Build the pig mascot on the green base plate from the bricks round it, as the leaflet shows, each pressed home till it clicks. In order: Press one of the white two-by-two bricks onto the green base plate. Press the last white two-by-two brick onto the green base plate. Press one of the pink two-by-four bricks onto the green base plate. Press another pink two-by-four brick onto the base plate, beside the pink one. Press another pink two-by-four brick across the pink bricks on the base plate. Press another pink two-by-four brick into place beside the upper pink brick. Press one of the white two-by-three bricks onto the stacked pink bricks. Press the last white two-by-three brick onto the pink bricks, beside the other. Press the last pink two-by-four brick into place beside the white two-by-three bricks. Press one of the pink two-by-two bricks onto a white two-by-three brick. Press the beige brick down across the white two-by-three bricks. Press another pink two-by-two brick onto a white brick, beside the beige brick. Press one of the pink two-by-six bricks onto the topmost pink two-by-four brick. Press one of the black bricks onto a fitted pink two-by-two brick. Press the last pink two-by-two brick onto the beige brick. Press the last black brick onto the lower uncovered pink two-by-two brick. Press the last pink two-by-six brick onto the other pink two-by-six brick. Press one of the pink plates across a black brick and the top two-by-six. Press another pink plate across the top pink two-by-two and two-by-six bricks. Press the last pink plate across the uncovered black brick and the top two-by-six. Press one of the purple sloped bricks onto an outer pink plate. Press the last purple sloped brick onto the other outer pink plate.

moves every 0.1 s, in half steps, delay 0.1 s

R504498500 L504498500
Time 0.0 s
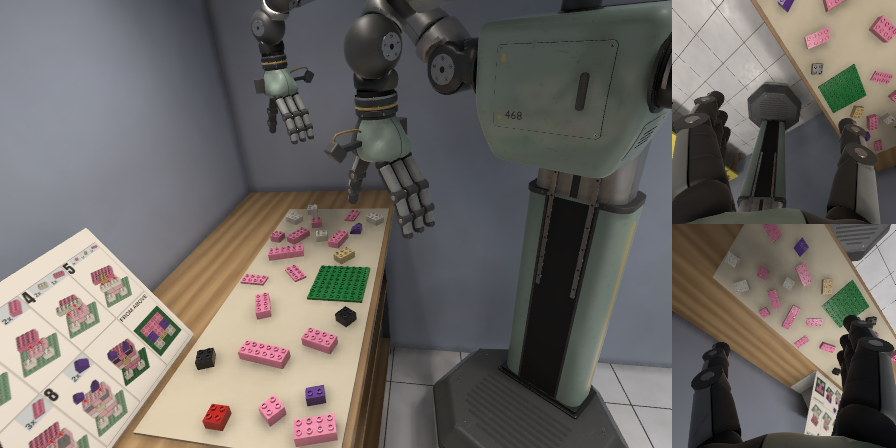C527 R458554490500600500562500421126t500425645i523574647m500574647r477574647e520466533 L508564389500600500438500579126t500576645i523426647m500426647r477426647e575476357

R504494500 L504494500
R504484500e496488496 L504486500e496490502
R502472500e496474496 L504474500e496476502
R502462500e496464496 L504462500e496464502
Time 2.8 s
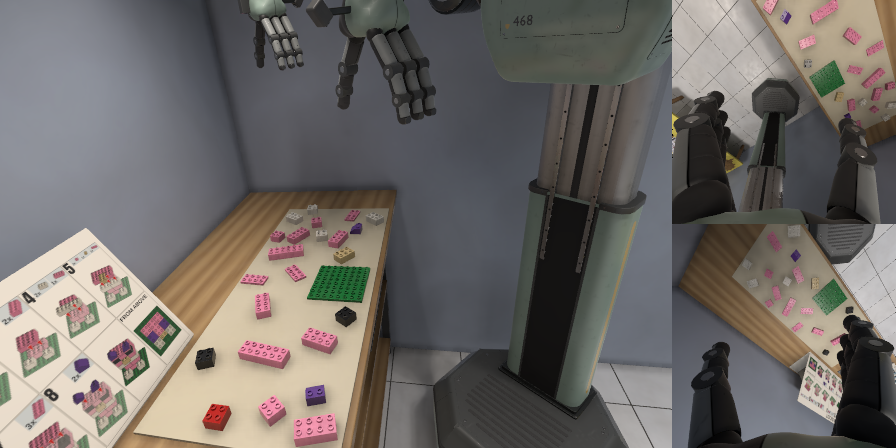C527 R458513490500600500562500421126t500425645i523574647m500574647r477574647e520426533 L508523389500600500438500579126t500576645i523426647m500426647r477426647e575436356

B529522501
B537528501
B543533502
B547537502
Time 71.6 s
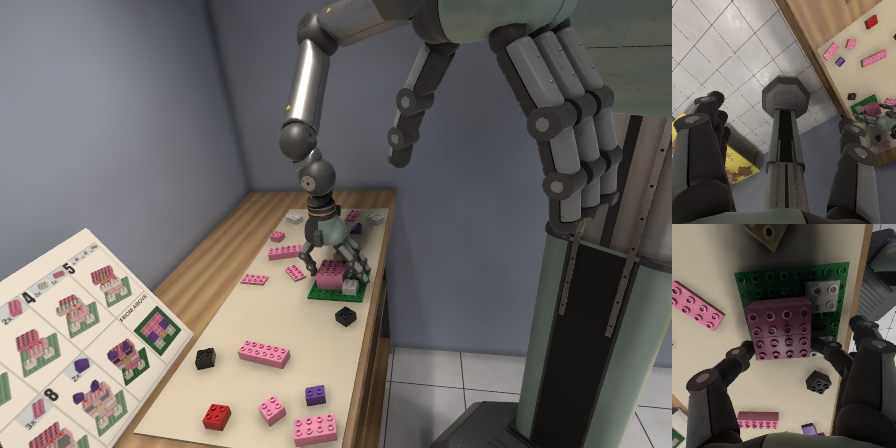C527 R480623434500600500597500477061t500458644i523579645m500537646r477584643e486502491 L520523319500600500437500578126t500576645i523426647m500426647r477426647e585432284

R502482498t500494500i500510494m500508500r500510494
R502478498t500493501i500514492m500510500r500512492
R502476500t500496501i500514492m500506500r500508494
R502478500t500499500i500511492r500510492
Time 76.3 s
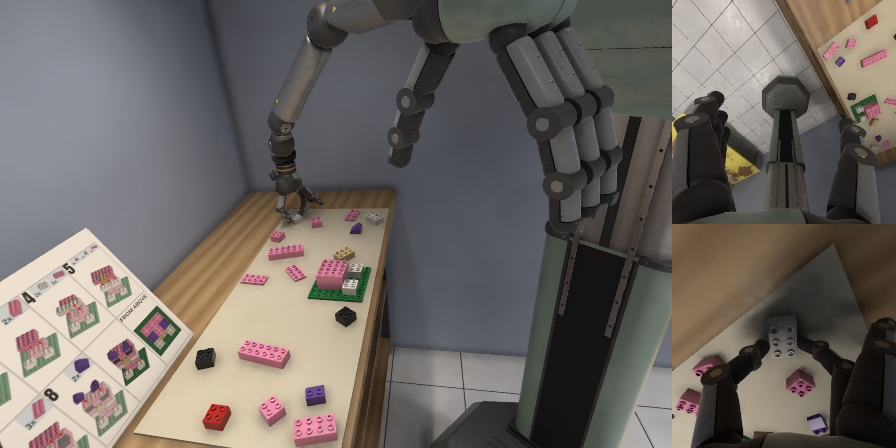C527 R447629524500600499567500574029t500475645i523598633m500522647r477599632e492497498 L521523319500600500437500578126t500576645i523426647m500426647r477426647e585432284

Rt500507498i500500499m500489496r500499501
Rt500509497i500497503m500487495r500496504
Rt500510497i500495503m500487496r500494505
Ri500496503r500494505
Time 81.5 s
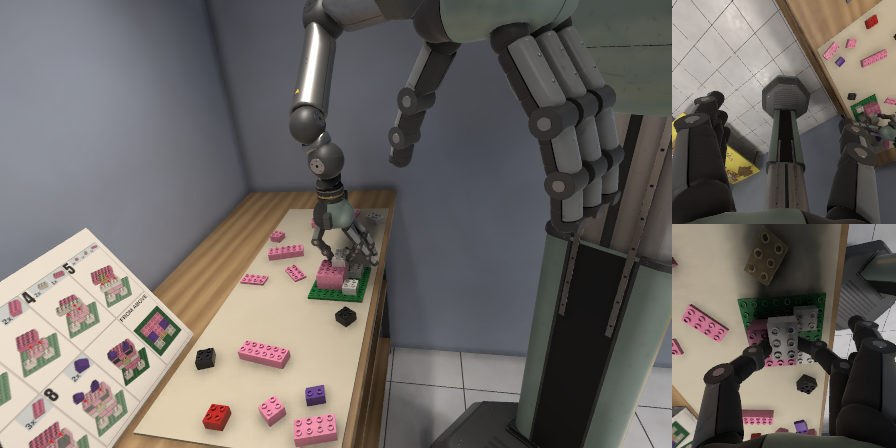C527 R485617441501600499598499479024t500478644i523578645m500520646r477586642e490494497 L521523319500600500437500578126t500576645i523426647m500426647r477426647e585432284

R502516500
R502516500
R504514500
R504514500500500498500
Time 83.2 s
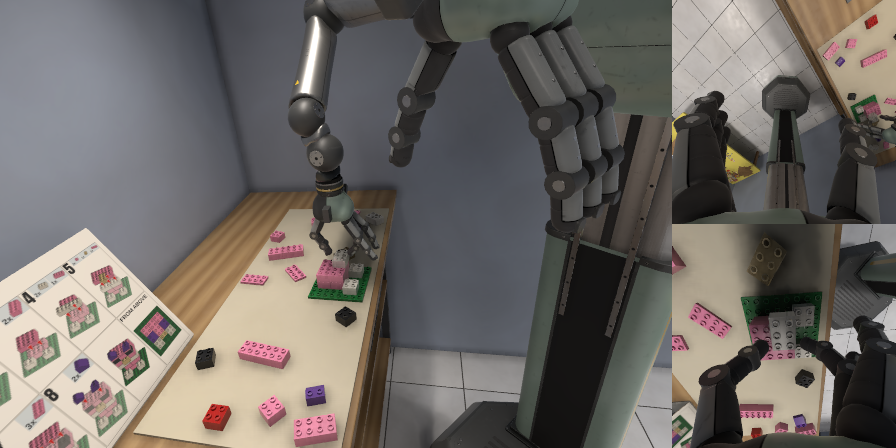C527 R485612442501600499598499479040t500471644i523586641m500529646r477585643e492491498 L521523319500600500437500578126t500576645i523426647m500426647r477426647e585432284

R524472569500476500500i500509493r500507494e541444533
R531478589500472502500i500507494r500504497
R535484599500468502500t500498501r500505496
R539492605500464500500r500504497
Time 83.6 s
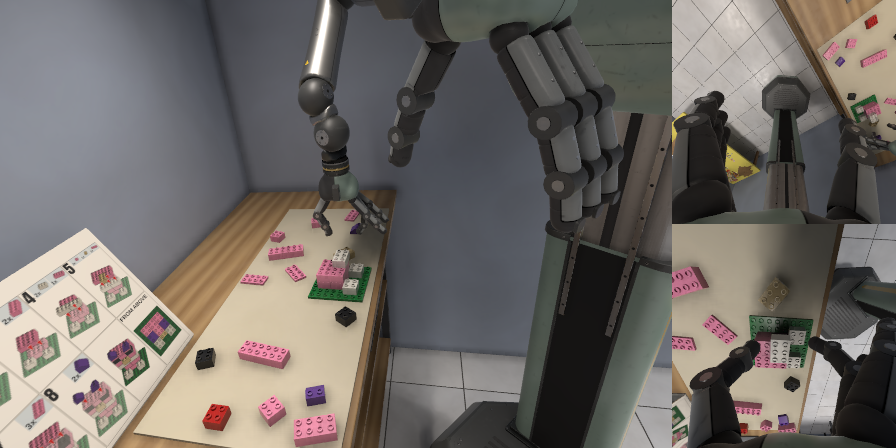C527 R490606455500600499600500495056t500462644i523600631m500536646r477594637e501478505 L521523319500600500437500578126t500576645i523426647m500426647r477426647e585431284

R535496601500464500500r500504497
R535500605500464500500r500504497
R535504603500464500500r500504496
R535510603500466502500r500504496
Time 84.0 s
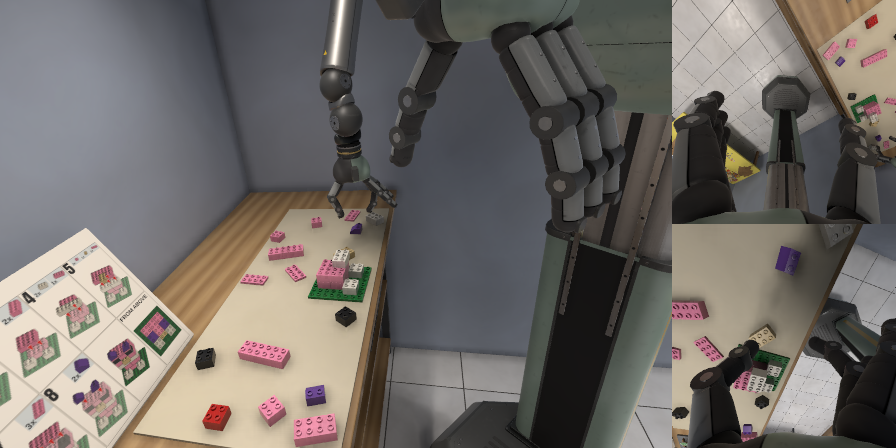C527 R498605478501600500598499522058t500461645i523602629m500537646r477598633e510464508 L521523319500600500437500578126t500576645i523426647m500426647r477426647e585432284

R535514603500466500500e512490502
R535522599500466500500
R533530591500468500500
R526536573500474500500
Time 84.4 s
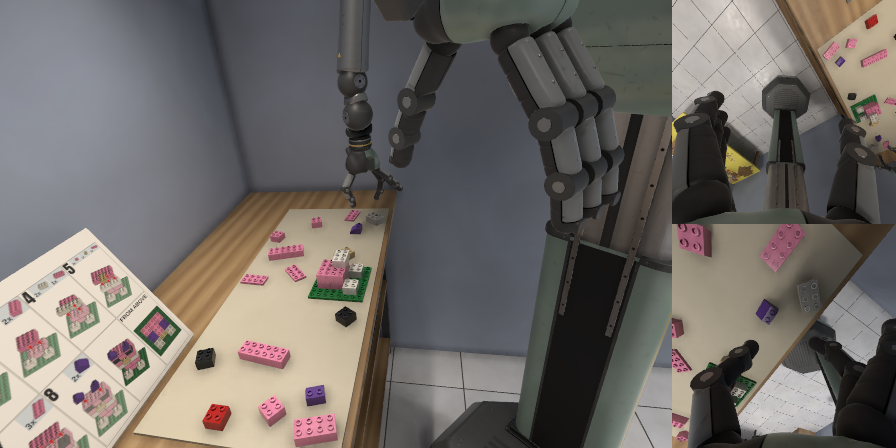C527 R505609501500600500589500546058t500461645i523602629m500537646r477602630e512461508 L521523319500600500437500578126t500576645i523426647m500426647r477426647e585432284

R518538549500482500500
R511532526
R506522510502498502500
R504512502
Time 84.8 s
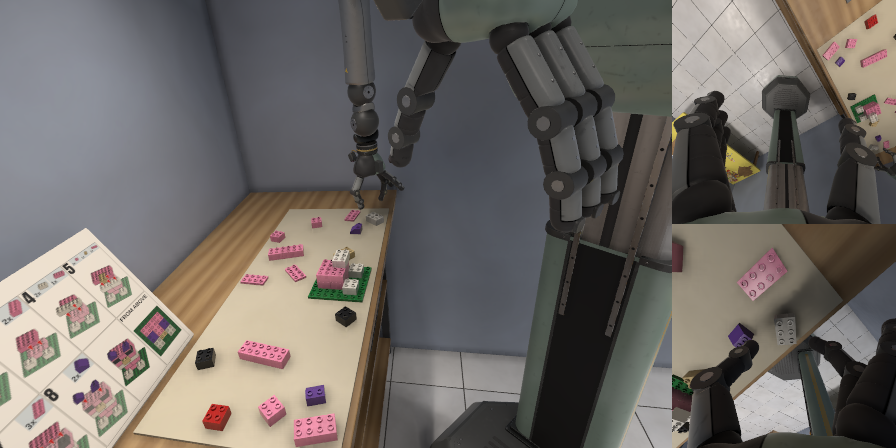C527 R508617512501600499581500559058t500461645i523602629m500537646r477602629e507469508 L521523319500600500437500578126t500576645i523426647m500426647r477426647e585432284

R504502498500500500500
hold
hold
hold
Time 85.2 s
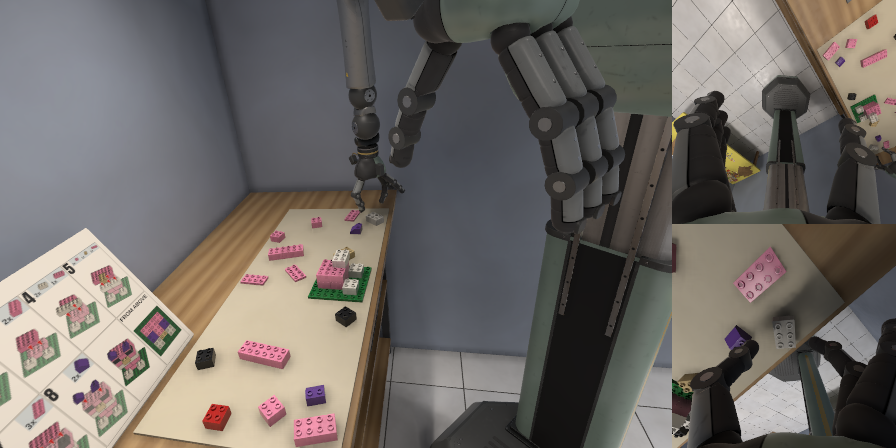C527 R509619513500600500581500559058t500461645i523602629m500537646r477602629e507471508 L521523319500600500437500578126t500576645i523426647m500426647r477426647e585432284

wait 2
R502514502t500502500m500499501
R502530502500498500500t500505500m500495501
R500538500t500509500m500491500
R500538500t500511500m500489500
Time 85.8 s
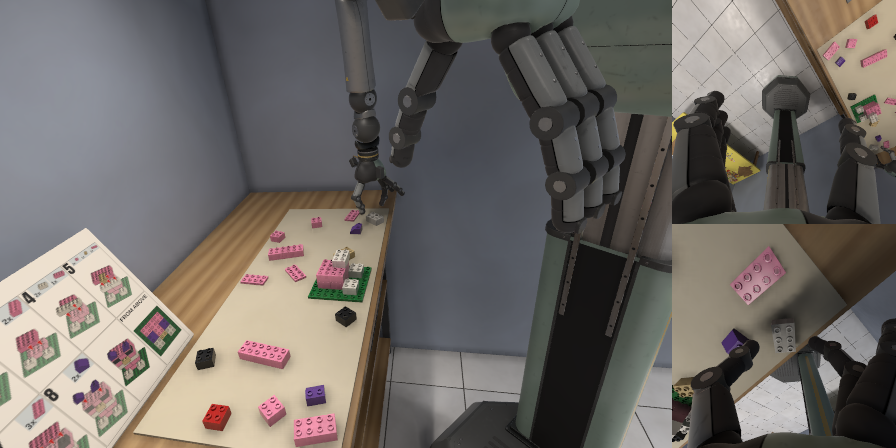C527 R509622513500600500581500559056t500462645i523602629m500536647r477602629e505474507 L521523319500600500437500578126t500576645i523426647m500426647r477426647e585432284

R502528500t500512500m500488500
R504516500t500513500m500488500
R504506500t500507500m500495500
Rt500505499i500499501m500493498r500499501
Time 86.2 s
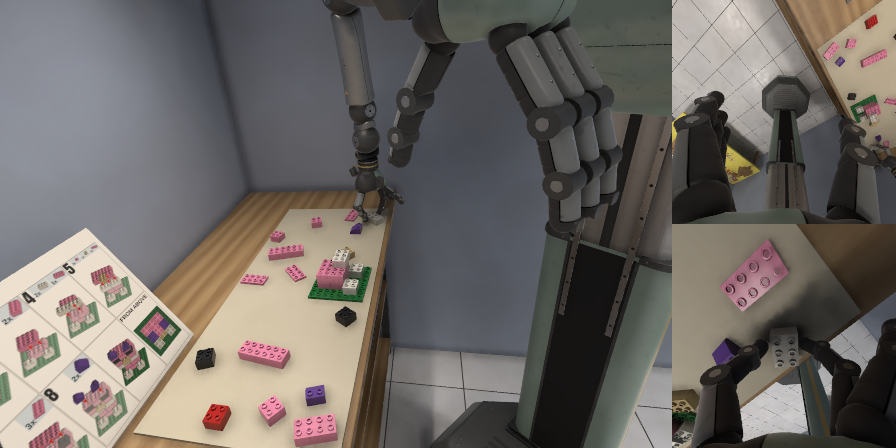C527 R508629513501600500580500559031t500474645i523602629m500523647r477602629e501481506 L521523319500600500437500578126t500576645i523426647m500426647r477426647e585432284

Rt500507497i500496504m500489496r500496504
Rt500509497i500494505m500486495r500494505
Ri500494505r500494505
Rt500509497i500494505m500486495r500494505
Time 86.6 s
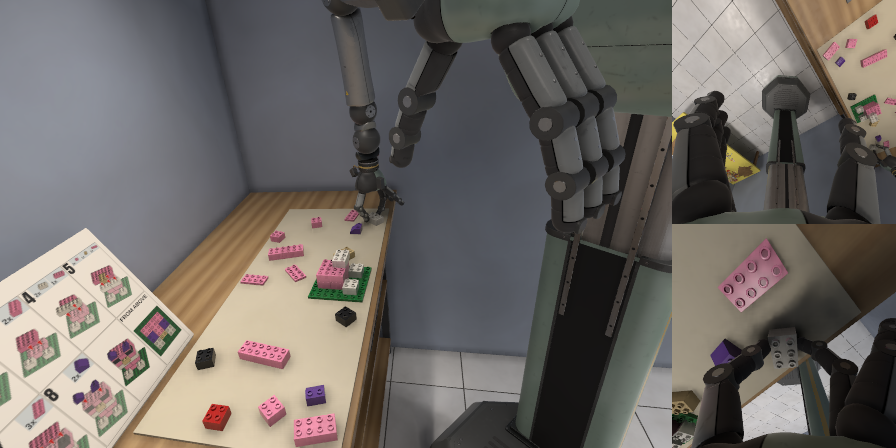C527 R509629513500600500580500559027t500476645i523600632m500521646r477600632e501481506 L521523319500600500437500578126t500576645i523426647m500426647r477426647e585432284

Ri500494505r500493505
Ri500493505
Rm500486496r500493505
Rr500493504
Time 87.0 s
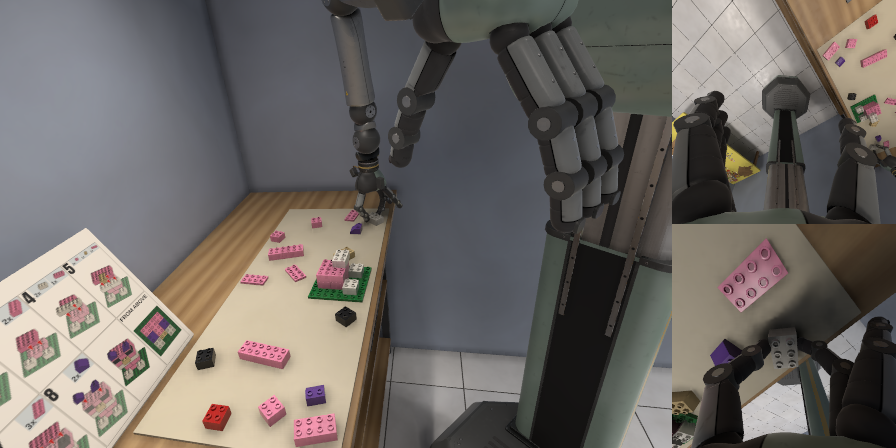C527 R509629513500600500580500559027t500477645i523592638m500521646r477591638e501481506 L521523319500600500437500578126t500576645i523426647m500426647r477426647e585432284

R502496500i500496502
R502480498i500495503r500497502
R502462494500502502500i500495503r500496502
R495444476500508502500i500495502
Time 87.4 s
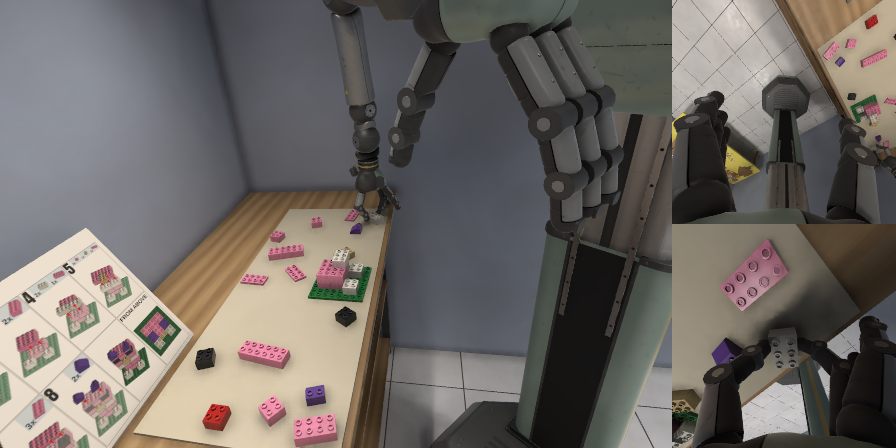C527 R509628513501600500580500559027t500477645i523587641m500521647r477585642e502480506 L521523319500600500437500578126t500576645i523426647m500426647r477426647e585432284

R489434454500514500500r500498501
R482436431500520500500i500497501m500486495r500498501
R475446411500528500500i500496502
R471458401500532500500
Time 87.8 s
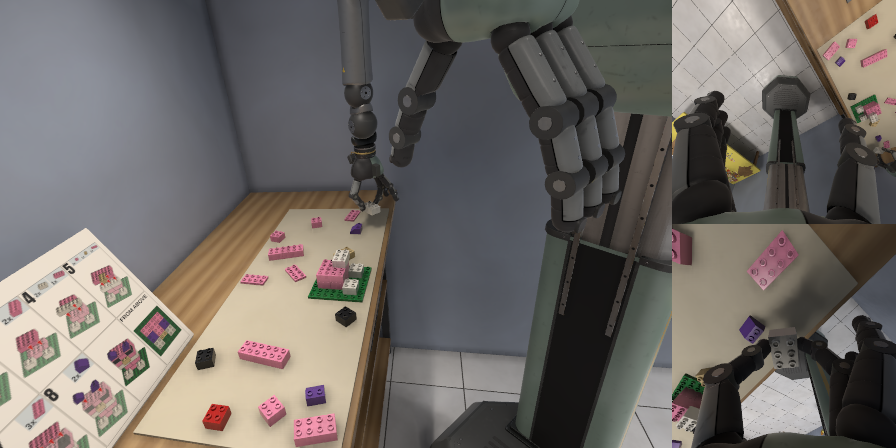C527 R506615503500600500586500551027t500477645i523581643m500521647r477582644e508466508 L521523319500600500437500578126t500576645i523426647m500426647r477426647e585432284

R469468399500532500500
R471474397500532500500
R471480397500532500500
R471484395500532500500
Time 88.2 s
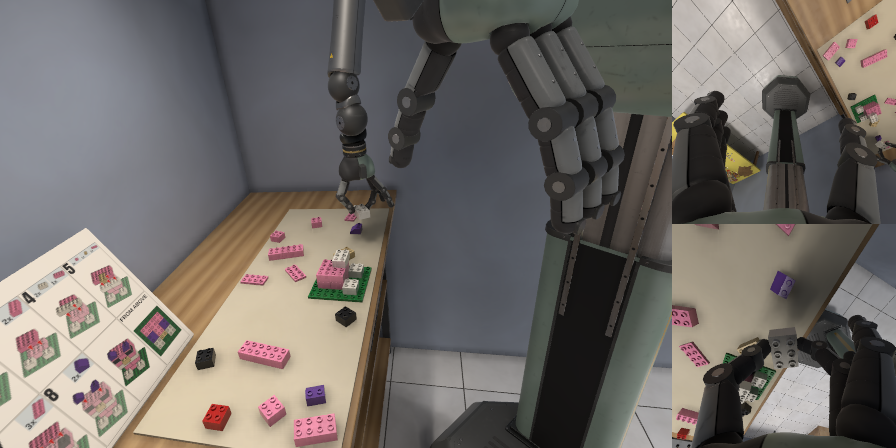C527 R499607481500600500596500529026t500477645i523578645m500521647r477581644e509464507 L521523319500600500437500578126t500576645i523426647m500426647r477426647e585432284

R471490395500534500500
R468494391500534502500
R471498393500534500500
R471504395500534500500
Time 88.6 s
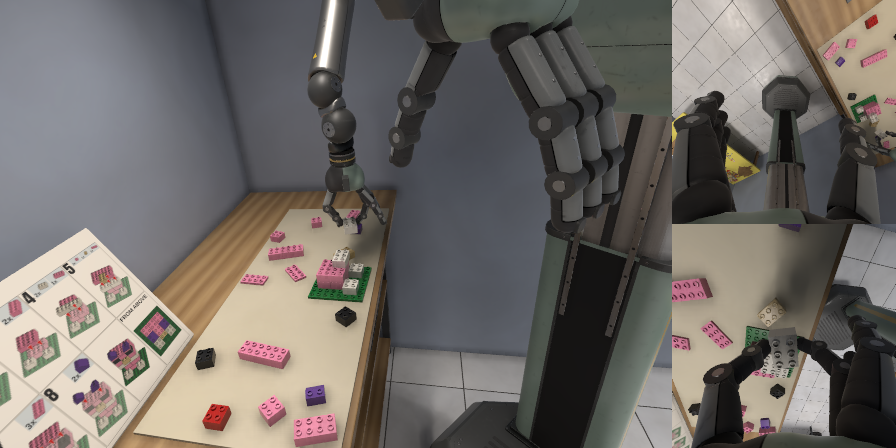C527 R491605458500600500600500504026t500477645i523578645m500521647r477581644e502474505 L521523319500600500437500578126t500576645i523426647m500426647r477426647e585432284

R471510401500532500500
R477516417500526500500
R484524434500520502500
R493532462500512502500
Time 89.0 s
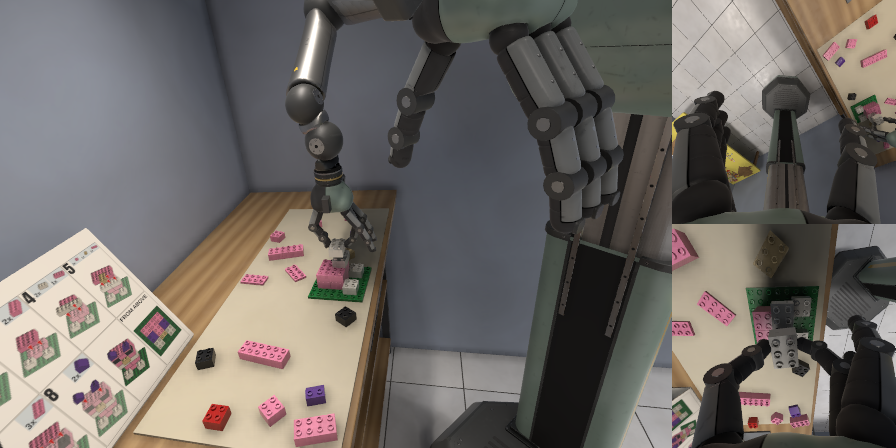C527 R485607437500600500598500481026t500477645i523578645m500521647r477581644e490491497 L521523319500600500437500578126t500576645i523426647m500426647r477426647e585432284

R497534484500506502500
R502530496500502500500
R504520500
R504508502
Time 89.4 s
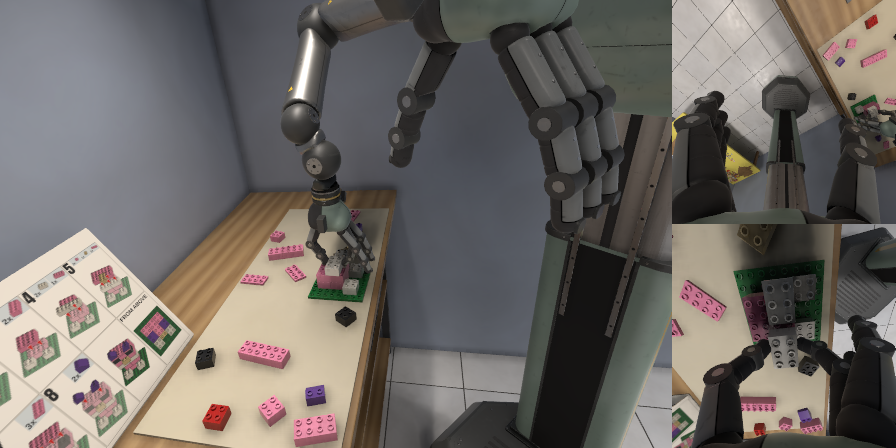C527 R483614432500600500597500475026t500477645i523578645m500521647r477581644e487499493 L521523319500600500437500578126t500576645i523426647m500426647r477426647e585432284

R502502500
hold
hold
Rt500512496i500502499m500481493r500500499
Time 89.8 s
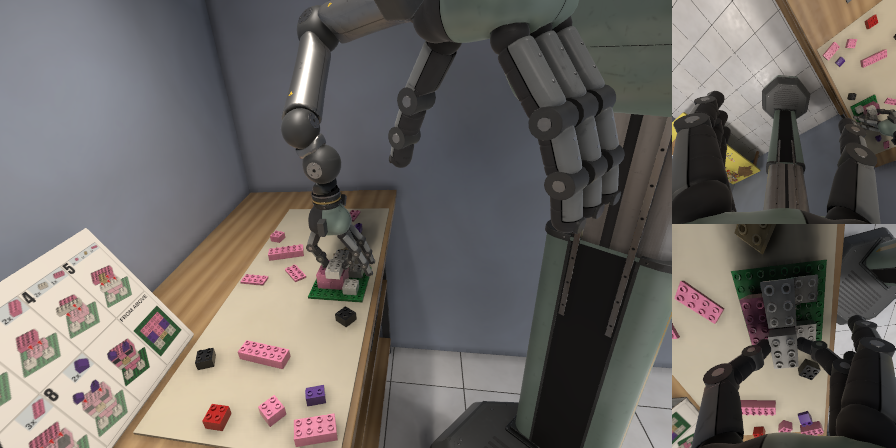C527 R483616432500600500597500475026t500477645i523578645m500521647r477581644e487500492 L521523319500600500437500578126t500576645i523426647m500426647r477426647e585432284

Rt500522491i500504498m500467484r500502498
Rt500532484m500454471r500501499
Ri500501499r500499500
Rt500532484i500498501r500498501
Rm500454471r500497502
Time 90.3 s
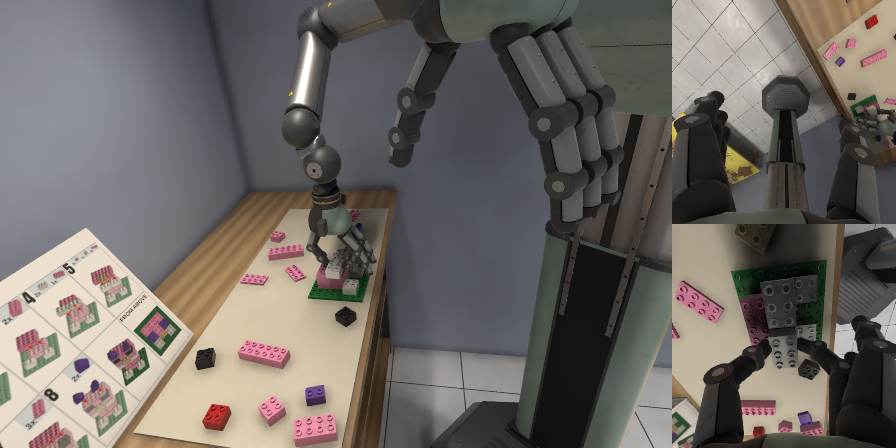C527 R483616432500600500597500475024t500478644i523580644m500520646r477581643e487500492 L521523319500600500437500578126t500576645i523426647m500426647r477426647e585432284

Ri500498501
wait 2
R504500504498500498500
R504500508496500496500
R504502508496500496500
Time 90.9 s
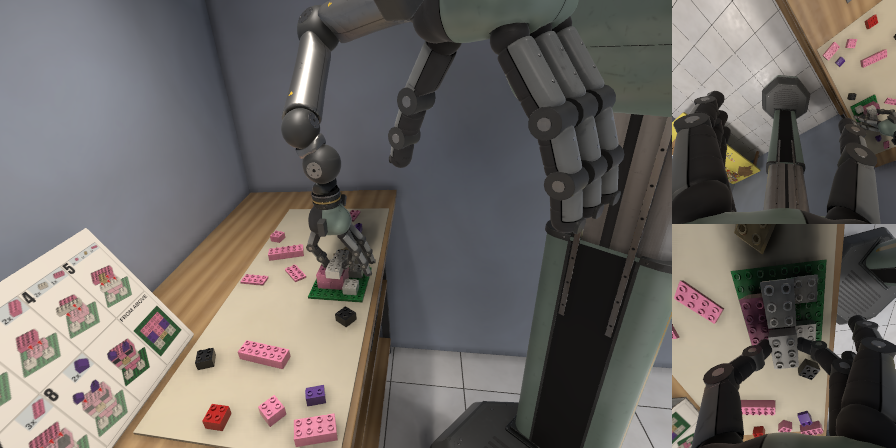C527 R483616432501600500597499475024t500478644i523578645m500520646r477578645e487499493 L521523319500600500437500578126t500576645i523426647m500426647r477426647e585432284

R504502504
R504504502500500498500
R504506500
R504508498
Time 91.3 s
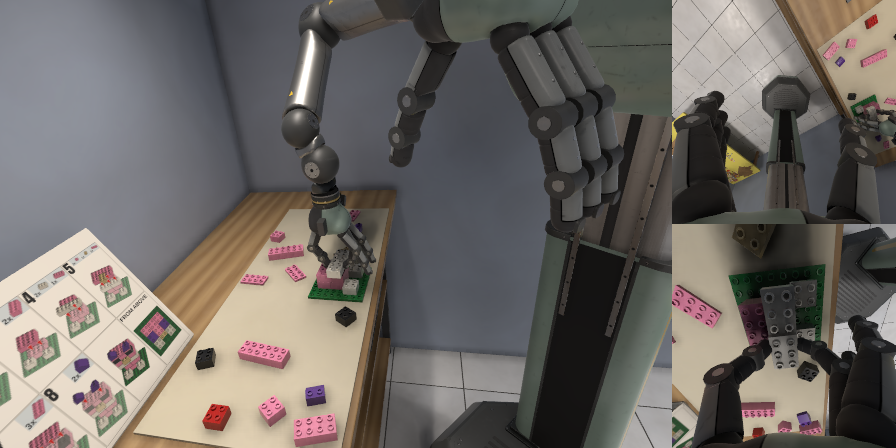C527 R483617433503600498597497475024t500478644i523578645m500520646r477578645e488499493 L521523319500600500437500578126t500576645i523426647m500426647r477426647e585432284

R504510500
R504514500
R504516500
R504514500
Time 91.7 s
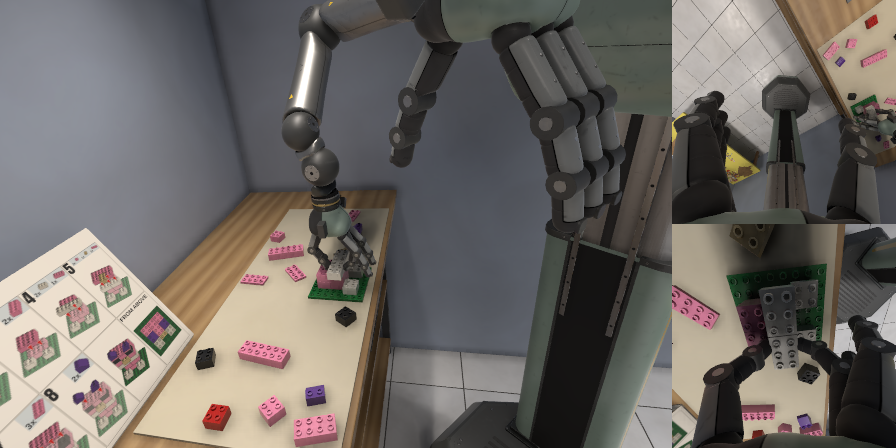C527 R483618433503600498597497475024t500479644i523578645m500520646r477578645e487499493 L521523319500600500437500578126t500576645i523426647m500426647r477426647e585432284

hold
hold
R504510500t500516494m500474489
R504504500t500499500m500499500
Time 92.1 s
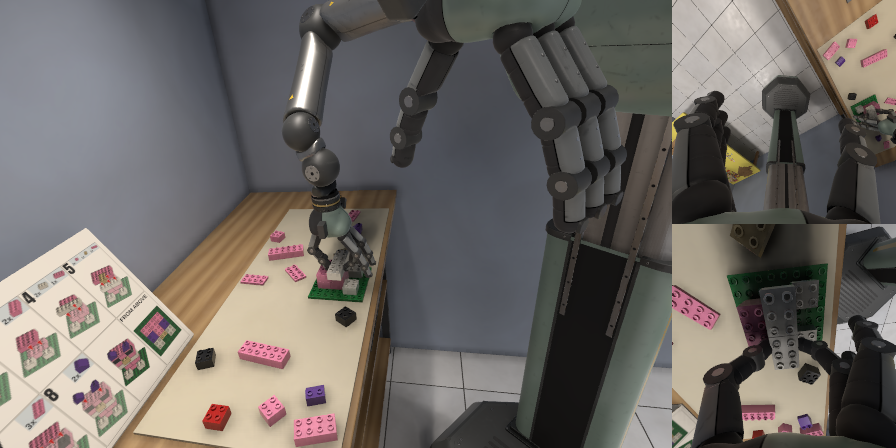C527 R483618433502600498597497475024t500479643i523578645m500521646r477578645e487500493 L521523319500600500437500578126t500576645i523426647m500426647r477426647e585432284

R504502500m500500501
R504498500
R504496500t500499500m500499500
R504492500m500500499
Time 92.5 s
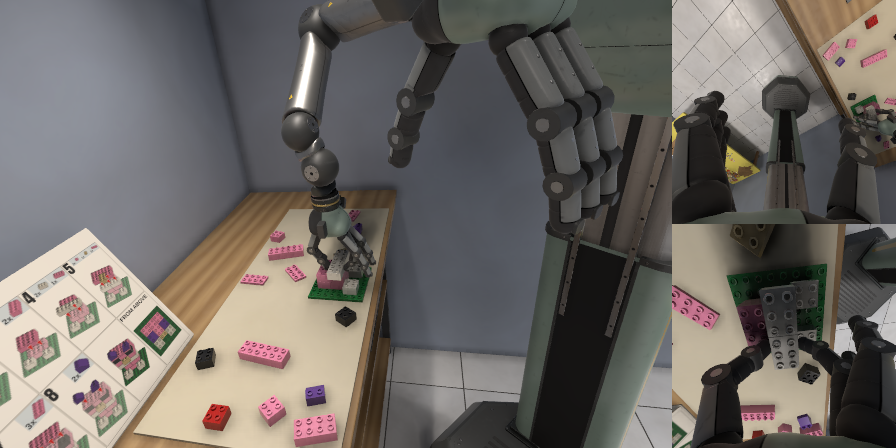C527 R483618433503600498597497475029t500477644i523578645m500523647r477578645e487499493 L520523319500600500437500578126t500576645i523426647m500426647r477426647e585432284

R504480500t500496500i500502499m500504499r500502499
R502468496500500502500t500490501i500512493m500510499r500513493
R502462488t500486501i500517491m500513500r500514492
R499462476502498502500t500486501i500516490m500513500r500514492
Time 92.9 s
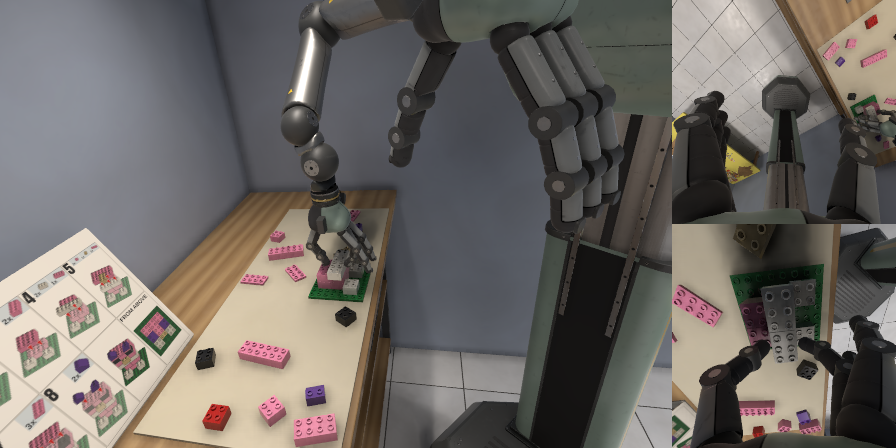C527 R484614433503600498597497475035t500473644i523581644m500526647r477581644e488497494 L521523319500600500437500578126t500576645i523426647m500426647r477426647e585432284

R496466448502494502500t500487500i500513491m500511500r500511492
R495472420502490502500t500487500i500505496m500511500r500510492
R493480402502488502500t500487500i500504497m500511500r500508493e454554427
R491486392500488502500t500487500i500504496m500512500
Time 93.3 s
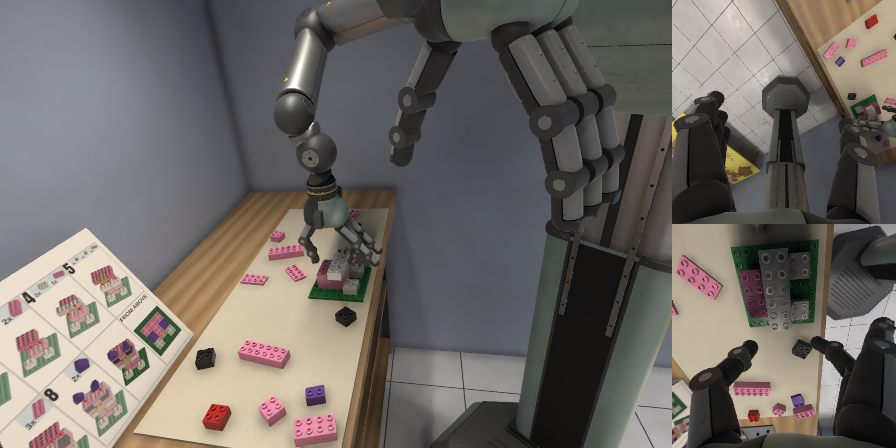C527 R483607422501600499598498480065t500458645i523597634m500541647r477597634e484502489 L521523319500600500437500578126t500576645i523426647m500426647r477426647e585432284

R492490390500488502500t500490500i500504496m500509500e453548397
R494494390502488502500t500494500m500506500e450528390
R492498390502488502500e450506382
R493500392502488502500e456492377
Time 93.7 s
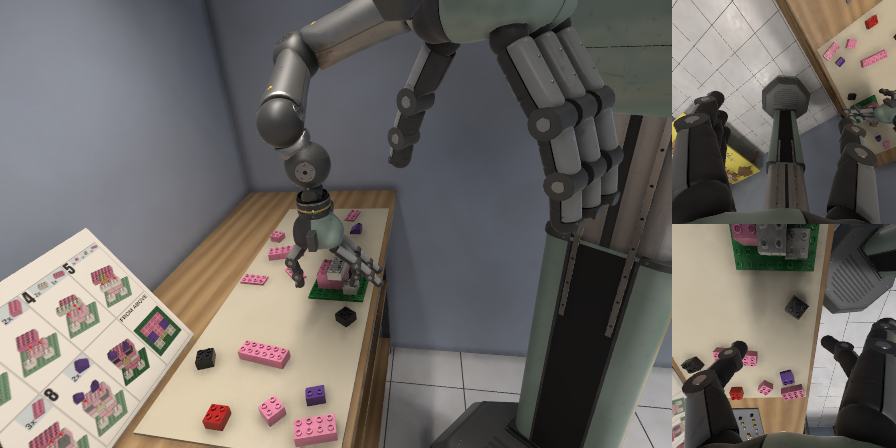C527 R480605399500600499599499489088t500446645i523598633m500552647r477602629e473511468 L521523319500600500437500578126t500576645i523426647m500426647r477426647e585432284

R493504392500488502500e466484379
R493506392500488500500e474474377
R491510392500488500500e486482378
R491514392500488500500e498496388
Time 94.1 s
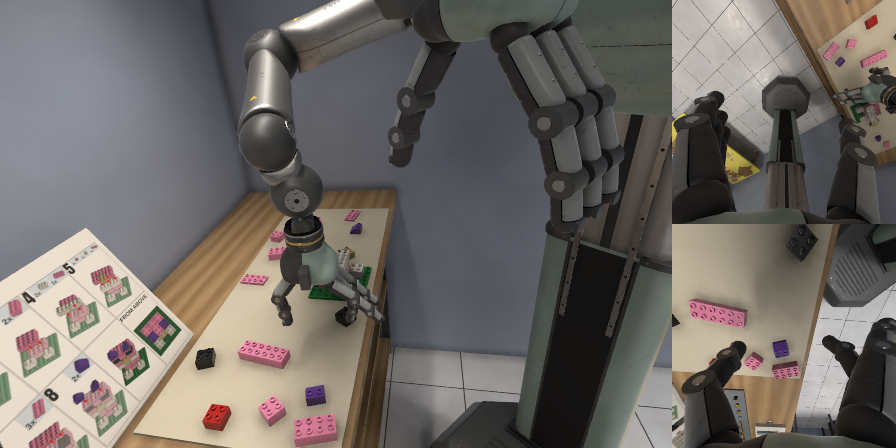C527 R478607375500600500600500498090t500445645i523598633m500553647r477602629e465508441 L521523319500600500437500578126t500576645i523426647m500426647r477426647e585432284

R493520396498488500500
R495526400498488502500
R495534420500490502500
R498538442500494500500
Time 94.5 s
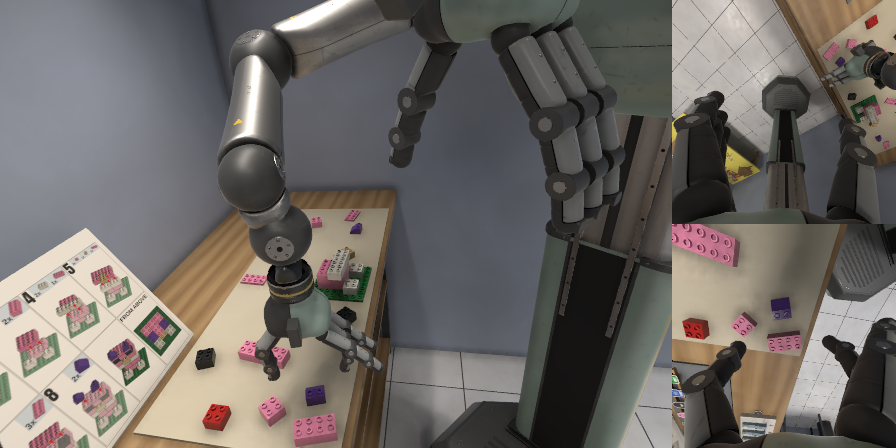C527 R475611352500600500600500507090t500445645i523598633m500553647r477602629e466509417 L521523319500600500437500578126t500576645i523426647m500426647r477426647e585432284

R499534468
R500524490498498502500
hold
R502502502
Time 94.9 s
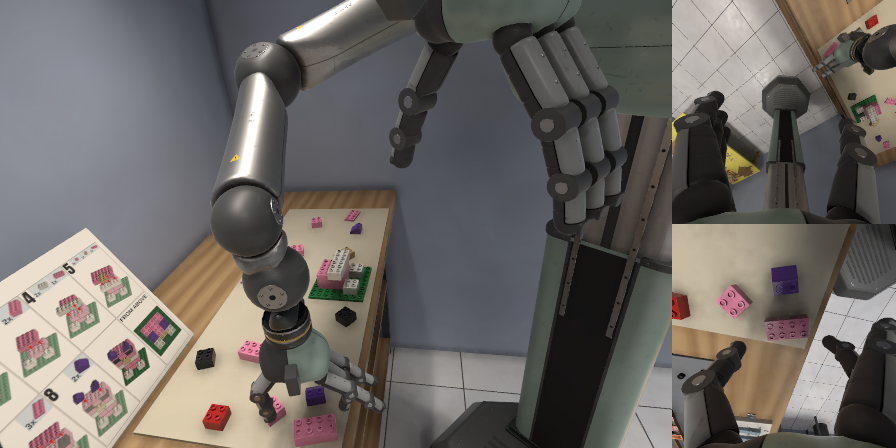C527 R474619343500600501599500510090t500445645i523598633m500553647r477602629e470513408 L521523319500600500437500578126t500576645i523426647m500426647r477426647e585432284

hold
hold
hold
hold
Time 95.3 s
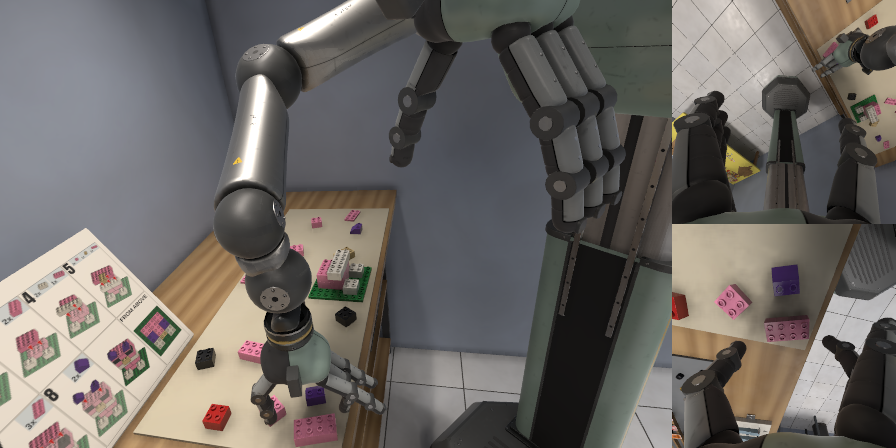C527 R474619343500600500599500511090t500445645i523598633m500553647r477602629e470513408 L521523319500600500437500578126t500576645i523426647m500426647r477426647e585432284

hold
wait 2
R506512502t500505500m500497500
R510528504t500509500m500494500
R508536504t500512500m500490500
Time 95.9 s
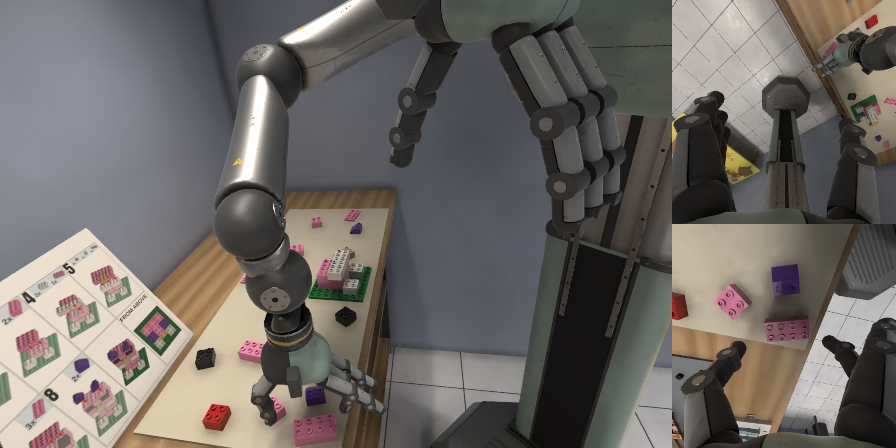C527 R474620343500600500599500511089t500446645i523598633m500553647r477602629e470514408 L521523319500600500437500578126t500576645i523426647m500426647r477426647e585432284

R504534504m500489500
R502526504t500506500m500488500
R502514500t500504500m500488500
Rt500505500m500495500
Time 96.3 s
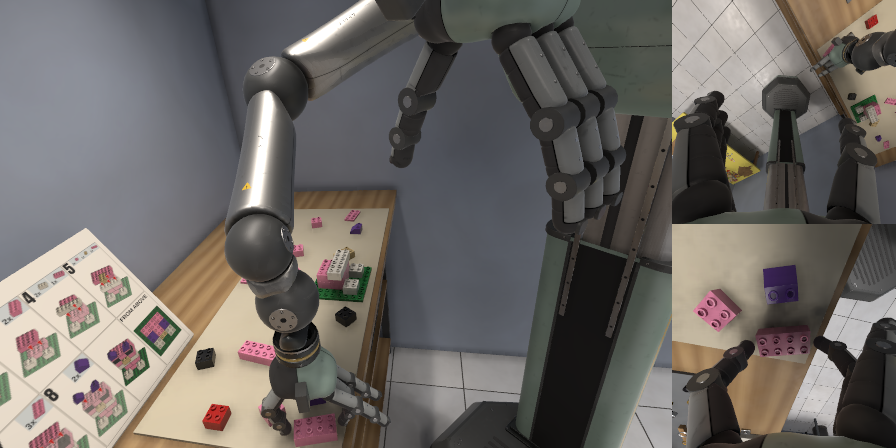C527 R475628344500600500599500511067t500456645i523598633m500541647r477602629e472518407 L521523319500600500437500578126t500576645i523426647m500426647r477426647e585432284

Rt500507500m500495500
Rt500501500
Rt500503499i500502498m500491498r500497503
Rt500506499i500499501m500485497r500494505
Rt500508499i500496503r500494505
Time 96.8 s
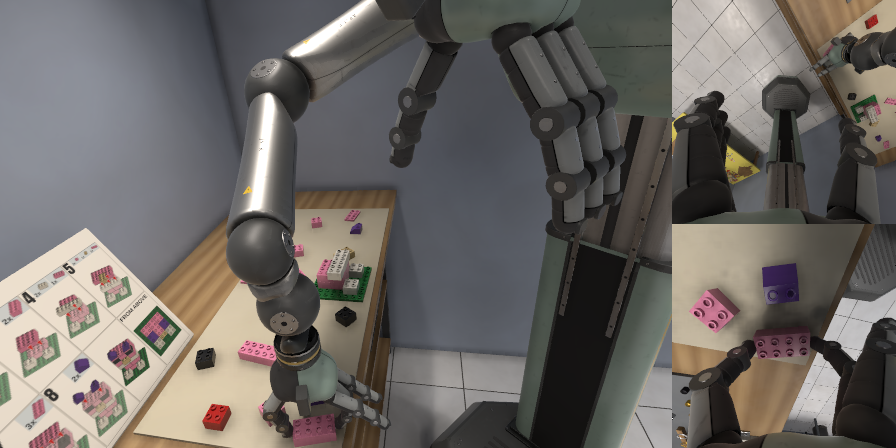C527 R475629344500600500599500511060t500458645i523598633m500536647r477602629e473518407 L521523319500600500437500578126t500576645i523426647m500426647r477426647e585432284

Rt500510499i500494504m500486498r500494505
Ri500494504r500494505
Ri500493504r500493505
Ri500493504r500493505
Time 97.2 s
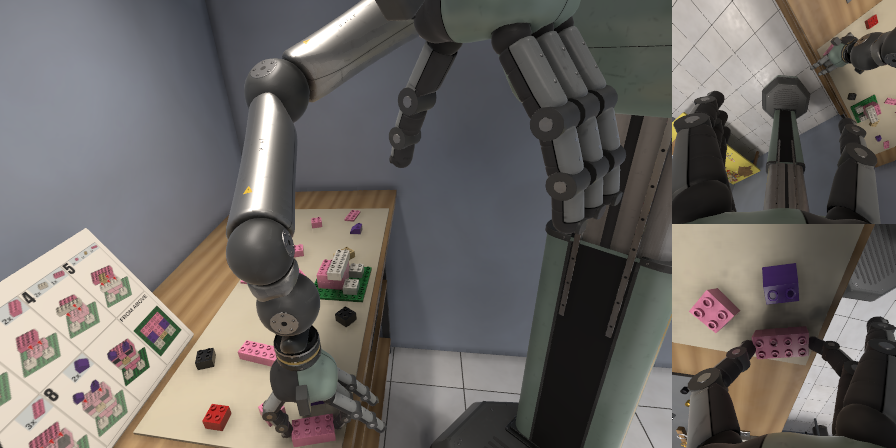C527 R475629344500600500599500511059t500458645i523592638m500534646r477595635e473518407 L521523319500600500437500578126t500576645i523426647m500426647r477426647e585432284

R502496502i500493504r500494504
R502482502i500493504r500494504
R502466506500498500500i500493504
R503450522500492500500
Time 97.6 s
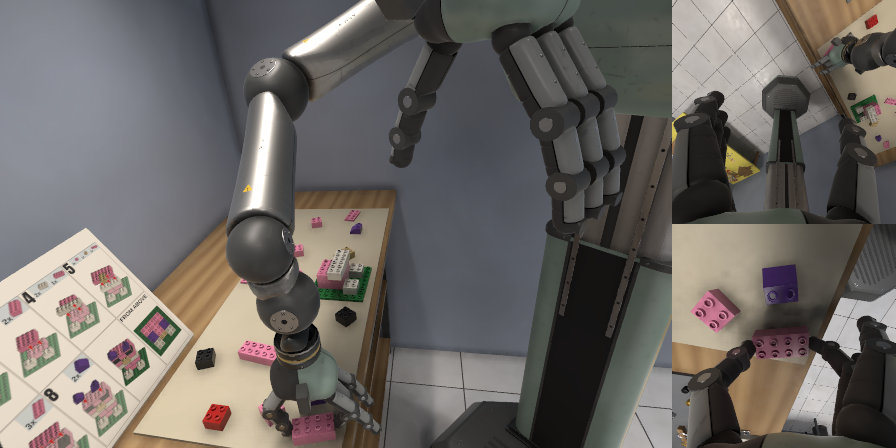C527 R475627344500600500599500511059t500458645i523584642m500534647r477588641e472518407 L521523319500600500437500578126t500576645i523426647m500426647r477426647e585432284

R501440544500484500500
R500442568500476498500
R501448586500470498500
R501458594500466500500e479460585
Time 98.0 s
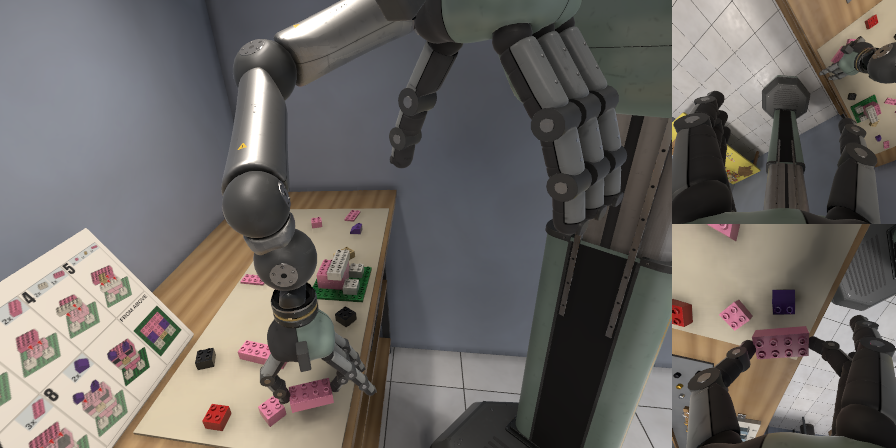C527 R475615353500600500598500522059t500458645i523579645m500534647r477585643e467511418 L521523319500600500437500578126t500576645i523426647m500426647r477426647e585432284

R501466598500464500500
R501474598502464498500
R501478598502464498500
R501482596500464500500
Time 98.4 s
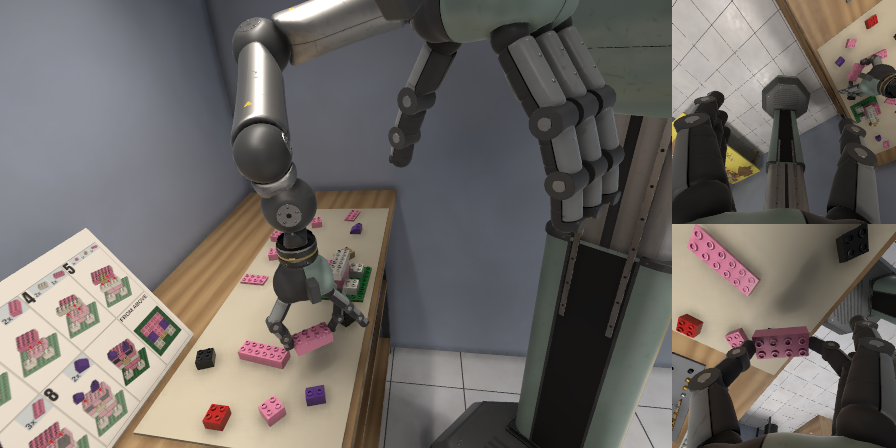C527 R475608374500600500588500547059t500458645i523579645m500534647r477585643e464503439 L521523319500600500437500578126t500576645i523426647m500426647r477426647e585432284

R503486598500464500500
R503488600502464500500
R503490596502466500500
R503494596502464500500
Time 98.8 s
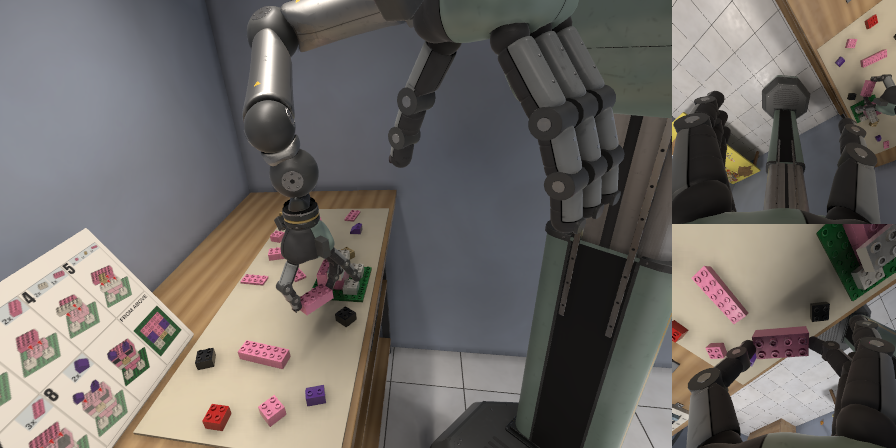C527 R475605395500600500572500570059t500458645i523579645m500534647r477585643e467499460 L521523319500600500437500578126t500576645i523426647m500426647r477426647e585432284

R501496596500464500500
R501498598500464498500
R503502598500464498500
R503508596500466500500
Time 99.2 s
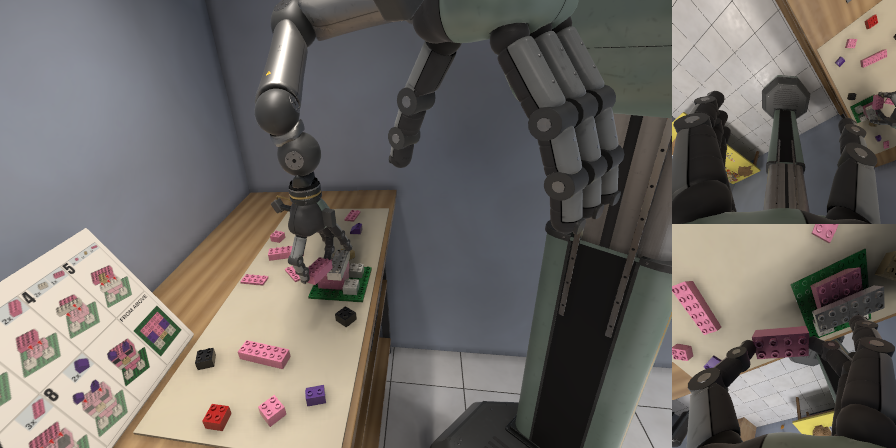C527 R475604417500600500550500586059t500458645i523579645m500534647r477585643e477495481 L521523319500600500437500578126t500576645i523426647m500426647r477426647e585432284

R503512592500468500500
R502516574500472500500
R504522554500478502500
R501530530502488502500
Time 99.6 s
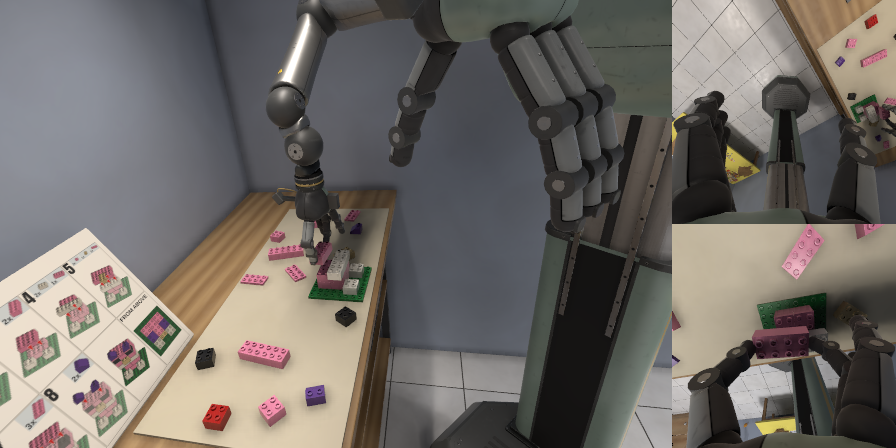C527 R476607436501600500529500596059t500458645i523579645m500534647r477585643e488492495 L521523319500600500437500578126t500576645i523426647m500426647r477426647e585432284

R500534510
R502528500
R504518500500500500500
hold
